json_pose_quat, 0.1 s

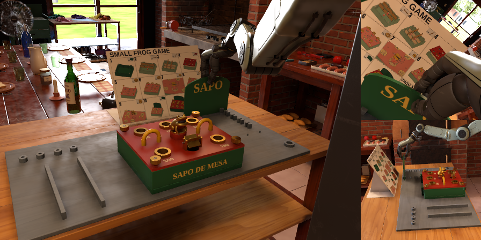R 884 -165 166, 14 3 -99, 96 23 14, 1, tips 19 45 149, 31 65 150, 8 65 149, -14 49 77. Base. Camera -284 308 522, 88 -27 -39, -28 -96 3
{"arm": {"position": [0.884, -0.165, 0.166], "rotation": [0.045, 0.617, 0.784, 0.056], "gripper": 0.001, "thumb": [0.019, 0.045, 0.149], "index": [0.031, 0.065, 0.150], "middle": [0.008, 0.065, 0.149], "ring": [-0.014, 0.049, 0.077]}, "base": [0.000, 0.000, 0.000]}

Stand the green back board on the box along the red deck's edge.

{"arm": {"position": [0.884, -0.165, 0.186], "gripper": 0.000, "thumb": [0.021, 0.067, 0.140], "index": [0.028, 0.052, 0.145], "middle": [0.007, 0.055, 0.144], "ring": [-0.014, 0.049, 0.074]}}
